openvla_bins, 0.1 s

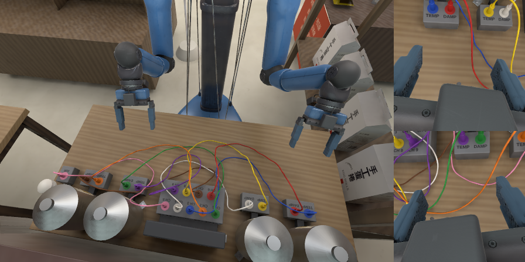R -203 -18 632, 2 94 33, -100 2 1, 93. L 355 51 583, -19 92 34, -96 -25 15, 94. Base. Camera 1541, -2 -48 -88

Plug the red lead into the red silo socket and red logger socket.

127 128 129 128 128 128 254 128 128 128 128 128 128 255 128 128 128
